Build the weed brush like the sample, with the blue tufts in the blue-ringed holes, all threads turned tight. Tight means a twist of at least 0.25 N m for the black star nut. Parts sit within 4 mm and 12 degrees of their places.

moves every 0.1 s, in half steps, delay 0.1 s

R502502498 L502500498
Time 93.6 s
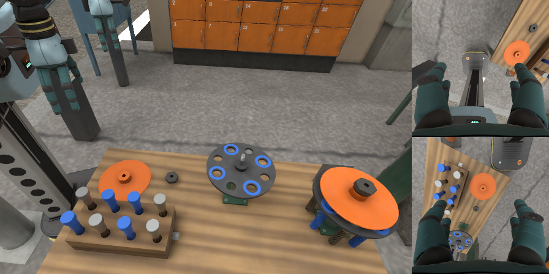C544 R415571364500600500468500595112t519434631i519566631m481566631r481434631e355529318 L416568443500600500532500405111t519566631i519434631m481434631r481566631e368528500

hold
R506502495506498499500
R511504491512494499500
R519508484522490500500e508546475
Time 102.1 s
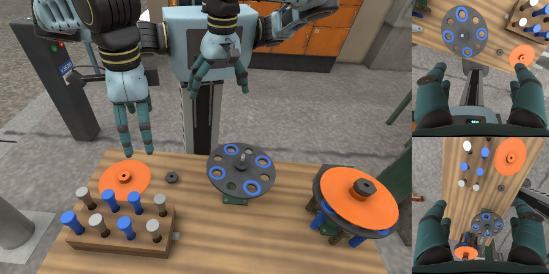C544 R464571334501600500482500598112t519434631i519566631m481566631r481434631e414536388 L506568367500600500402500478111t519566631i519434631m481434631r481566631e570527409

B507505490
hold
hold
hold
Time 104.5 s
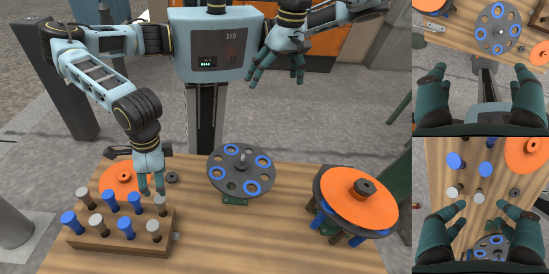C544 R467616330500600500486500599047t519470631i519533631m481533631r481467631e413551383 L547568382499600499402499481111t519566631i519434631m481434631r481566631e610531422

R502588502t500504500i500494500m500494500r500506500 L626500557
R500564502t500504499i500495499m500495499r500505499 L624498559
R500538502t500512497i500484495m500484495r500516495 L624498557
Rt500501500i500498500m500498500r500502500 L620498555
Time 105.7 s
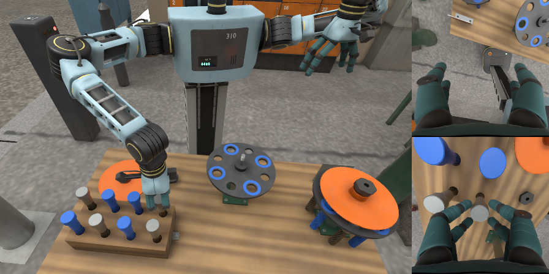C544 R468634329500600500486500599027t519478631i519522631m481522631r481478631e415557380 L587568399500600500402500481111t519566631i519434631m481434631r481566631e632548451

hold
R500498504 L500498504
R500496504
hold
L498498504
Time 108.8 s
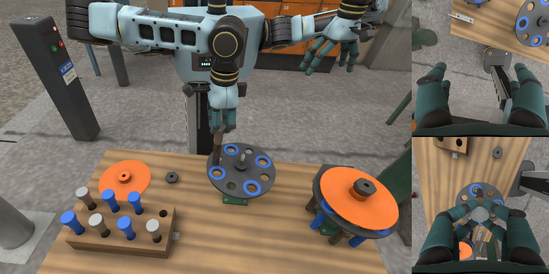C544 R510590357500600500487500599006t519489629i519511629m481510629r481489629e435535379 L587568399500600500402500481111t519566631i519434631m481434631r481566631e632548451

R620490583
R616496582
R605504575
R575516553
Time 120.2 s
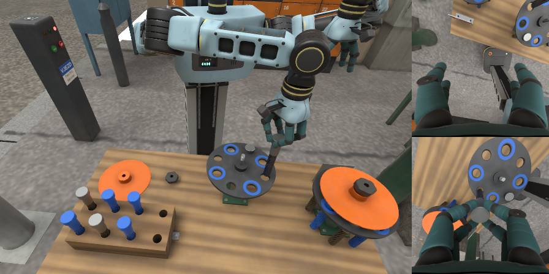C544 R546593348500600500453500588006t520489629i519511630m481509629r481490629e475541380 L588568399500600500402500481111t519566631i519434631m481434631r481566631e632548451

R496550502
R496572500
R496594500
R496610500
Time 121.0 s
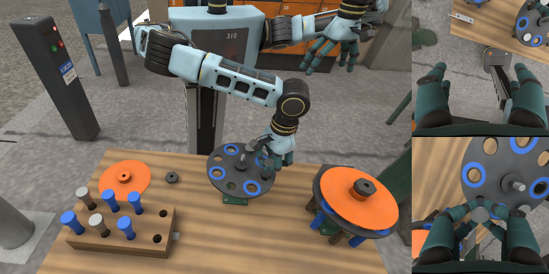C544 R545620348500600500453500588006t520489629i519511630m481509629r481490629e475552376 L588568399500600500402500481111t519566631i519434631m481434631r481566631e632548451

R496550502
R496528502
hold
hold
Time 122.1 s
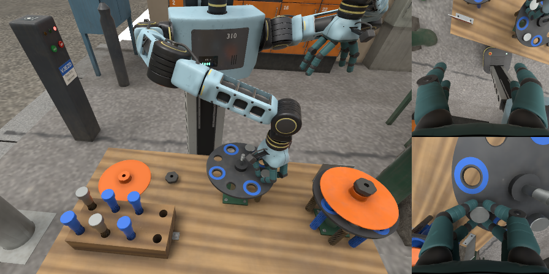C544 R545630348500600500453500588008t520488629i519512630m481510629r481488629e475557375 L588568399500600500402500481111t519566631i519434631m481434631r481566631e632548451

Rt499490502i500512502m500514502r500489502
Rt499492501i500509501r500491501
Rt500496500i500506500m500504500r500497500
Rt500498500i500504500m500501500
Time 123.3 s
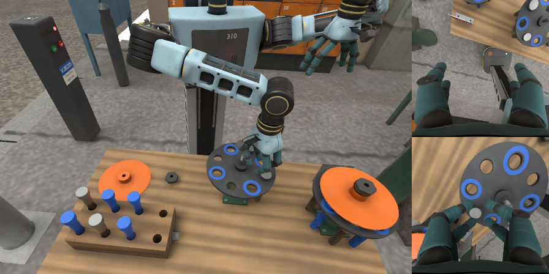C544 R534615346501600499447501585022t519480631i519518630m481518630r481482630e465548374 L588568400500600500402500481111t519566631i519434631m481434631r481566631e632548451

R361486479502476502500
R359498479502476502500
R359508479502476502500
R359514477500476502500
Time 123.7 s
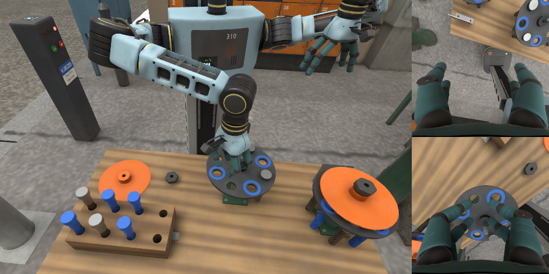C544 R512613342501600500437501577027t519478631i519522631m481521631r481478631e445545374 L587568399500600500402500481111t519566631i519434631m481434631r481566631e632548451

R359516477500476502500e392508526
R359516479500478500500
R359516479500478500500
R361516479500478502500
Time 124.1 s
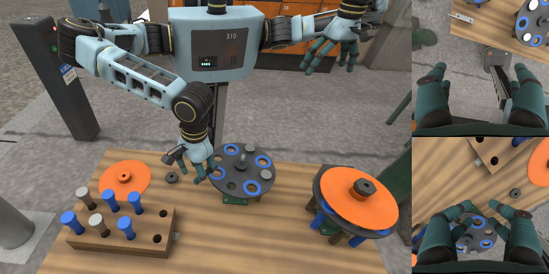C544 R490615338501600500427501569027t519478631i519522631m481522631r481478631e427546377 L587568399500600500402500481111t519566631i519434631m481434631r481566631e632548451

R361516479500478502500
R361516479500478502500
R363522478500478502500
R368530480500478502500e442522542
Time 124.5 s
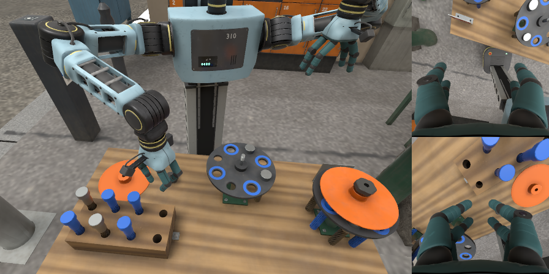C544 R467618334501600500419501559027t519478631i519522631m481522631r481478631e412550384 L587568399500600500402500481111t519566631i519434631m481434631r481566631e632548451

R388548484500482502500
R423568489500486502500
R457576494
R480568498
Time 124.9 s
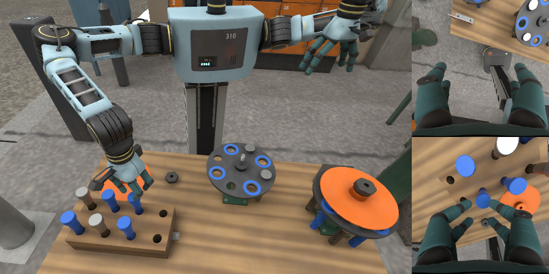C544 R450627331501600500414500551027t519478631i519522631m481522631r481478631e404554390 L587568400500600500402500481111t519566631i519434631m481434631r481566631e632548451

R494550501
hold
hold
hold
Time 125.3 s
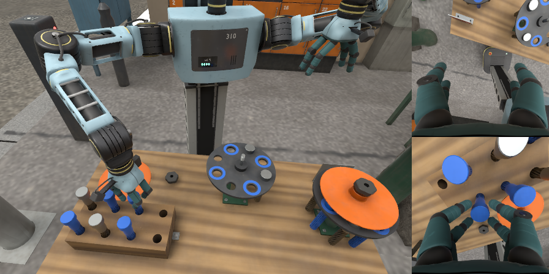C544 R449634331500600500413500550027t519478631i519522631m481522631r481478631e404557389 L587568399500600500402500481111t519566631i519434631m481434631r481566631e632548451

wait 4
R502500502
hold
hold
hold
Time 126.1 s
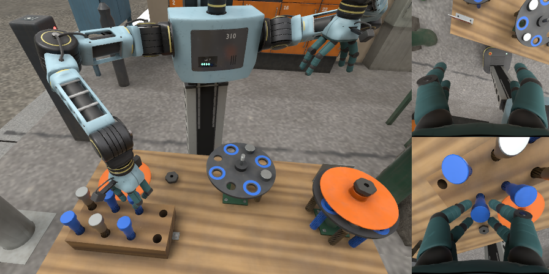C544 R449635331500600500413500550027t519478631i519522631m481522631r481478631e404558389 L587568399500600500402500481111t519566631i519434631m481434631r481566631e632548451

R500498502
hold
Ri500499500m500499500r500501500
R498498502t500504499i500493498m500493498r500507498
Rt500505500i500495500m500495500r500505500
R498498500t500510500i500493500m500495500r500505500
R498498500t500504501i500497501m500496501r500504501
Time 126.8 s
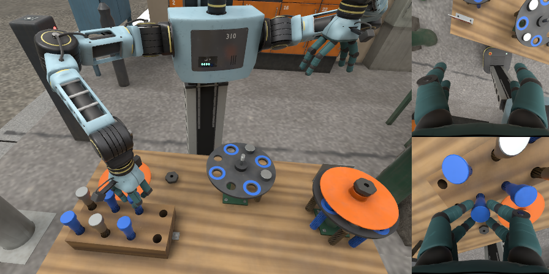C544 R449635331500600500413500550019t519482631i519517631m481517631r481483631e404558389 L587568399500600500402500481111t519566631i519434631m481434631r481566631e632548451

Rt500505500i500496500m500495500r500505500
Rt500501499i500499499m500498499r500502499
Rt500507497i500491496m500491496r500509496
Rt500512495i500482492m500483492r500517492
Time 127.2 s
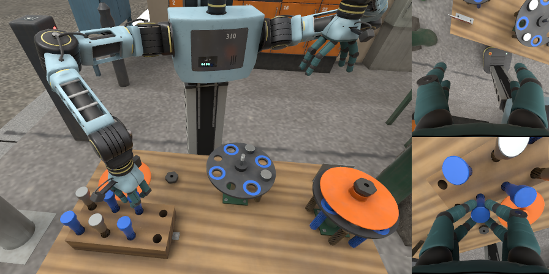C544 R449635331500600500413500550012t519487631i519515631m481515631r481485631e404558389 L587568399500600500402500481111t519566631i519434631m481434631r481566631e632548451

Rt500514494i500478490m500478490r500521490
R500494504i500481491m500479490
R500470504t499509496i500485494m500484493r500516493
R500442502t499507497i500489495m500489495r500512494
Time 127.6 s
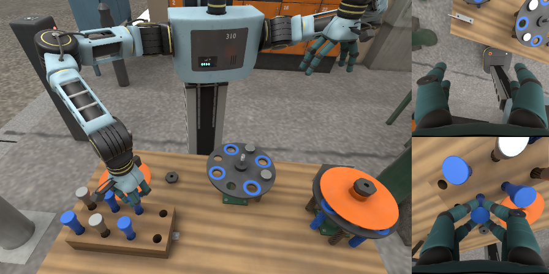C544 R449634331500600500413500550005t520490630i519511630m481511630r481488630e404558389 L587568399500600500402500481111t519566631i519434631m481434631r481566631e632548451

R500404502r500512495
R502378504i500487494m500488494r500513494e497460512
R519364508500496500500t499509496i500485493m500485493r500516493
R542366516500494500500t499510496i500483492m500483492r500518492
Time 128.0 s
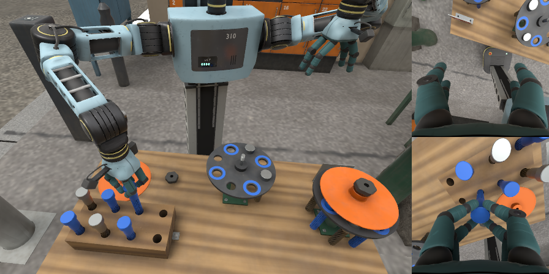C544 R449619331500600500413500550005t520490630i519512630m481511630r481488630e403554391 L587568399500600500402500481111t519566631i519434631m481434631r481566631e632548451

R573384527500488500500t499511495i500482491m500482491r500519491
R600404535500484500500r500518491
R616422542502480500500
R625432545502480500500e563456468
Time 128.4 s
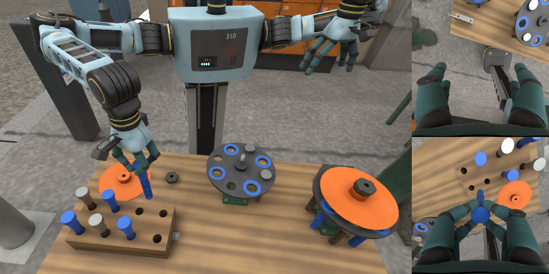C544 R461601335500600499410501544005t520490630i519511630m481511630r481489630e406547390 L587568399500600500402500481111t519566631i519434631m481434631r481566631e632548451

R627436545502480500500e571454467
R627438547500480500500e577454469
R629438546500480500500e584458472
R629440546500478498500e590460476
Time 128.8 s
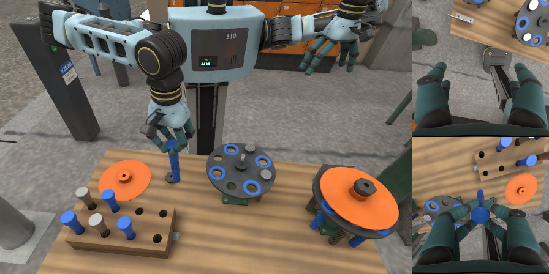C544 R481590341500600500406500533005t520490630i519511630m481511630r481489630e416540385 L587568399500600500402500481111t519566631i519434631m481434631r481566631e632548451

R629440546500478498500
R629440546500478498500
R629444546500480498500
R631452546500480498500
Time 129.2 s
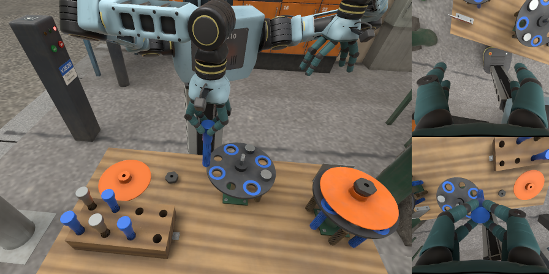C544 R503581348500600500402500522005t520490630i519511630m481511630r481489630e431533381 L587568399500600500402500481111t519566631i519434631m481434631r481566631e632548451

R633470548500478498500
R635492548500476498500
R633522548500476498500e616506499
R627546547500478498500e613516502
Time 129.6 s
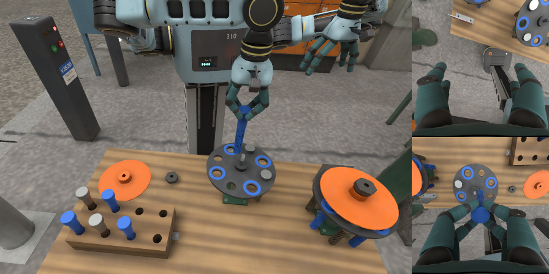C544 R525576356500600500400500509005t520490630i519511630m481511630r481489630e450530380 L588568400500600500402500481111t519566631i519434631m481434631r481566631e632548451

R616566542500480498500e605526504
R600574537500482498500
R569570526500488498500
R537560515
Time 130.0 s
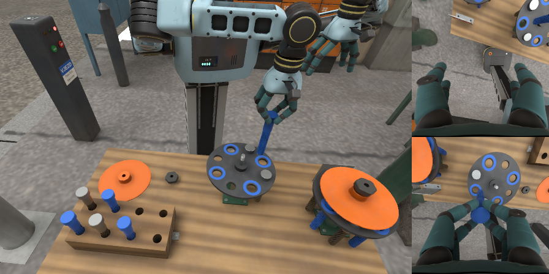C544 R544586362499600500400499498005t520490630i519511630m481511630r481489630e468533381 L588568400500600500402500481111t519566631i519434631m481434631r481566631e632548451

R512538505
R500520502t498510495i501482491m501482491r501518491
Rt498508496i501485493m501486493r501515493
Rt498506498i501488495m501489495r501512495
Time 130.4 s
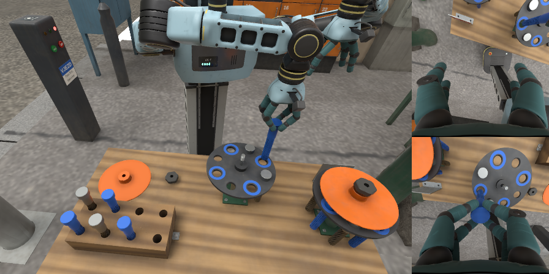C544 R547593363500600500400500496005t519490630i519511630m481511630r481489630e472537380 L587568399500600500402500481111t519566631i519434631m481434631r481566631e632548451

Ri501488495m501489495r501512495
Ri502488495m502488495r502512495
Rt499507497i502488495m502488495r502512495
R496498500i502488495m502488495r502512495
R494498501i502488495m502488495r502512495
Ri502488495m502488495r502512495
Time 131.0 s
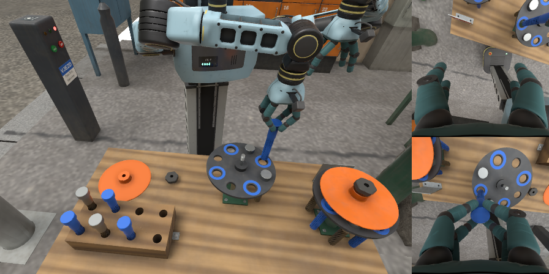C544 R547593363500600500400500496006t519490630i519511630m481511630r481488630e472537380 L588568399500600500402500481111t519566631i519434631m481434631r481566631e632548451

Ri502488495m502488495r502512495
Ri502488495m502488495r502512495
R496498502i502488495m502488495r502512495
Ri502488495m502488495r502512495
Ri502488495m502488495r502512495
R496504502i502488495m502488495r502512495
R498514502i502488495m502488495r502512495
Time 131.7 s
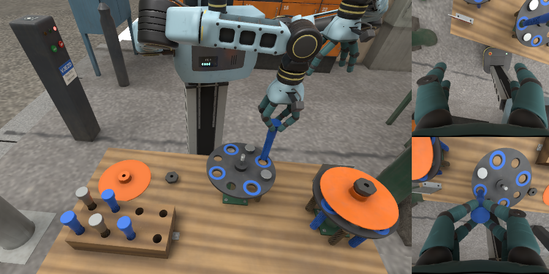C544 R547593363500600500400500496006t519490630i519511630m481511630r481488630e472537380 L588568399500600500402500481111t519566631i519434631m481434631r481566631e632548451

R498530502i502488495m502488495r502512495
R498544502i502488495m502488495r502512495
R498562502i502488495m502488495r502512495
R498584502i502488495m502488495r502512495
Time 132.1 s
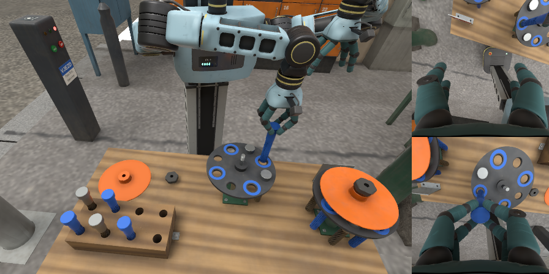C544 R547597363500600500400500496006t519490630i519511630m481511630r481488630e472538379 L588568400500600500402500481111t519566631i519434631m481434631r481566631e632548451

R498604502t498508497i502487495m502487494r502513494
R498616500t498509496i502485493m502485493r502516492
R496614502t499510495i502483492m502483492r502518491
R496602502t499511495i502482491m502482491r502518491
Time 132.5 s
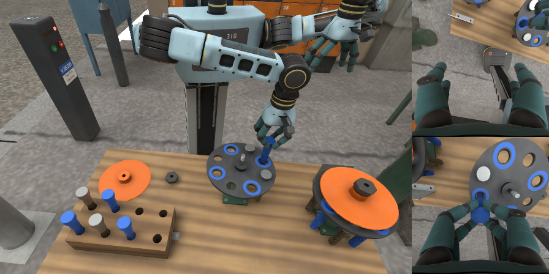C544 R547612363500600500400500496006t519490630i519511630m481511630r481489630e472545377 L588568399500600500402500481111t519566631i519434631m481434631r481566631e632548451

R496582502i502482491m502482491r502518491
R496562502i502482491m502482491r502518491
R496540502i502482491m502482491r502518491
Ri502482491m502482491r502518491
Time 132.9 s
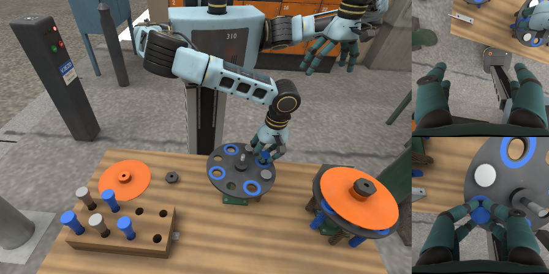C544 R547627363500600500400500496005t519490630i519511630m481511630r481489630e474552376 L588568399500600500402500481111t519566631i519434631m481434631r481566631e632548451

R498508502t498508496i502485493m502485493r502515493
Rt498506498i502489495m502489495r502512495
Ri502488495m502488495r502512495
Ri502488495m502488495r502512495
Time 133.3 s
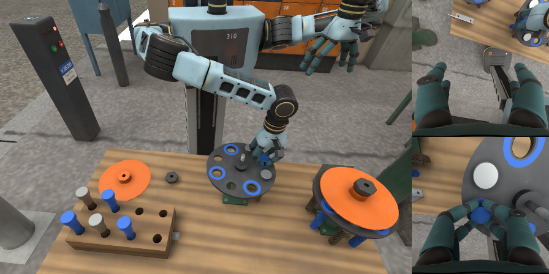C544 R547630363500600500400500496005t519490630i519511630m481511630r481489630e474553376 L588568399500600500402500481111t519566631i519434631m481434631r481566631e632548451

Rt499505498i502491496m502491496r502509496
Rt500502499i501497499m501497499r501503499
Rt500499500i500501500m500501500r500499500
Rt500497500i500503500m500503500r500497500
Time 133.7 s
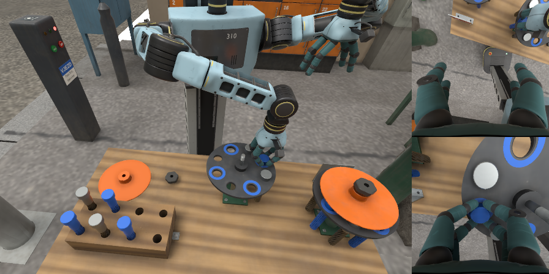C544 R547630363500600500400500496007t519489630i519512630m481512630r481488630e474553376 L588568400500600500402500481111t519566631i519434631m481434631r481566631e632548451

Rt499495500i500505500m500505500r500495500
Rt499490500i500509500m500510500r500491500
Rt499489501i500510501m500510501r500490501
Ri500506501m500508501r500492501
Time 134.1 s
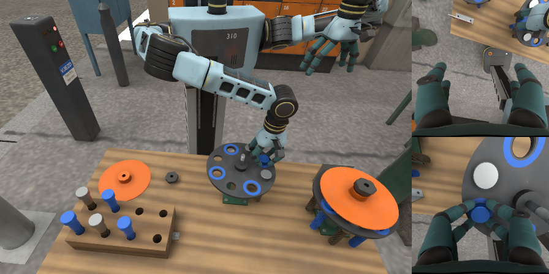C544 R547630363500600500400500496021t519481630i519519630m481519630r481481630e474553376 L588568399500600500402500481111t519566631i519434631m481434631r481566631e632548451

R498494502t500498501i500502501
R498474500m500500501r500499500
R494448501t500506499i500491498m500491498r500509498
R483418493t500511496i500483494m500482494r500518494
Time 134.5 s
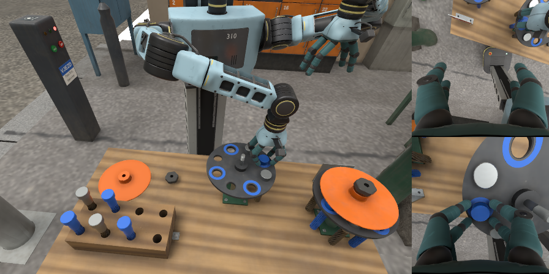C544 R547628363500600500400500496029t518477631i519522631m481523631r481476631e474553376 L588568399500600500402500481111t519566631i519434631m481434631r481566631e632548451

R464402485500504500500t500499500i500501500m500501500r500500501e462444503
R431420468500510500500m500506502r500494502e435452496
R401450453500514500500t500494502
R380476443500518500500
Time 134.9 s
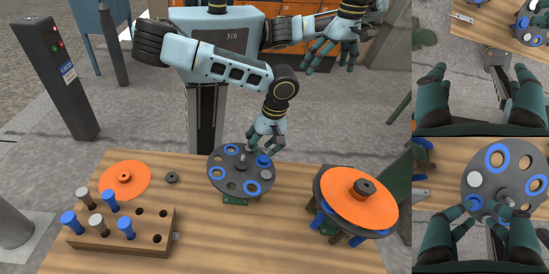C544 R540615360500600500400500499024t518479631i519519630m481519630r481481631e468545376 L588568400500600500402500481111t519566631i519434631m481434631r481566631e632548451

R372492437502518500500
R370498436500520500500
R368504436500520502500
R368506438500520502500
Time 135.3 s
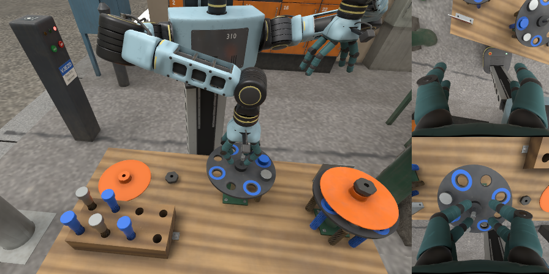C544 R520613349501600500400501510027t518478631i519522631m481522631r481478631e450543374 L587568399500600500402500481111t519566631i519434631m481434631r481566631e632548451

R368510438500520502500e413506510
R368512436500520502500
R370512436500518502500
R370512438500518500500
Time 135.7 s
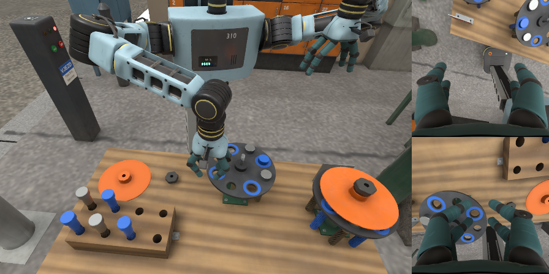C544 R499615339501600500402501521028t518478631i519522631m481522631r481478631e435544375 L587568400500600500402500481111t519566631i519434631m481434631r481566631e632548451

R370514438500518500500
R370514438500520500500
R370514438500520502500
R370514438500520502500e461516516
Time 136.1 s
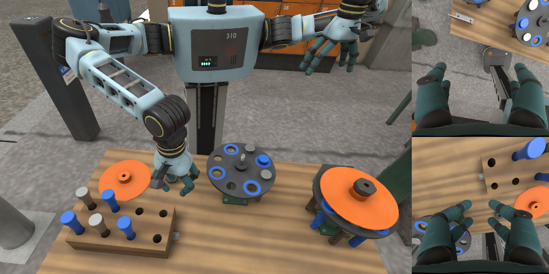C544 R478617328501600500405501531028t518478631i519522631m481522631r481478631e423547378 L587568399500600500402500481111t519566631i519434631m481434631r481566631e632548451

R370514436498520502500e471516511
R374518437498520502500e479518508
R380530441498518502500e486526501
R407554454498514502500e496532496
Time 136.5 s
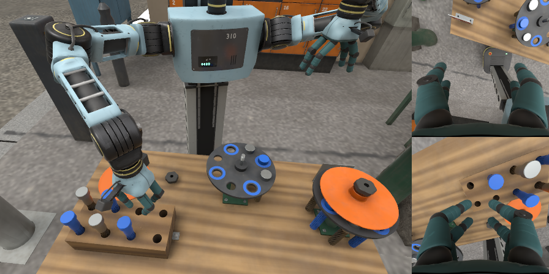C544 R457620317501600501409500542028t518478631i519522631m481522631r481478631e417550381 L587568399500600500402500481111t519566631i519434631m481434631r481566631e632548451

R437574472
R469576487
R488564495498502500500
R498540500
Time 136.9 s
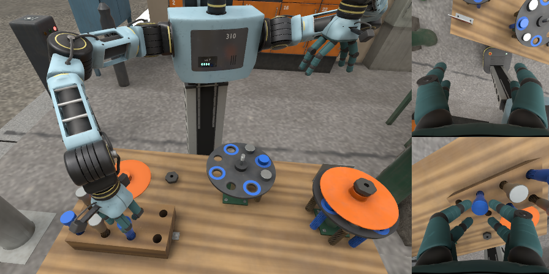C544 R447631312500600500411500546028t518478631i519522631m481522631r481478631e416556380 L587568399500600500402500481111t519566631i519434631m481434631r481566631e632548451

hold
R500506502
hold
hold
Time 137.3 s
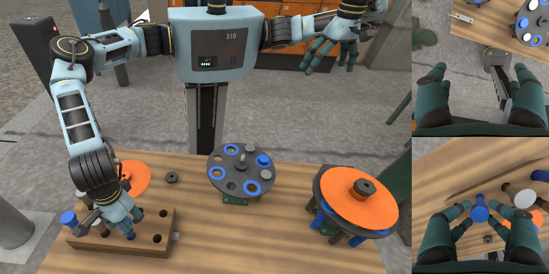C544 R447635312500600500411500547028t518478631i519522631m481522631r481478631e416558380 L587568399500600500402500481111t519566631i519434631m481434631r481566631e632548451

hold
hold
R500498502
R502498502
hold
R502498504
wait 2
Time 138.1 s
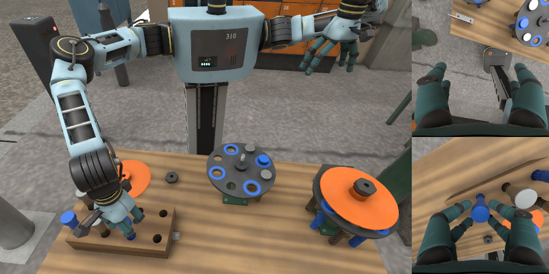C544 R447635312500600500411500547028t518478631i519522631m481522631r481478631e417558379 L587568399500600500402500481111t519566631i519434631m481434631r481566631e632548451

hold
Rt500502499i500497499m500496499r500503499
R498498502t500507498i500490497m500489497r500511497
Rt500503499i500497499m500496499r500504499
Rt500507498i500490497m500489496r500510497
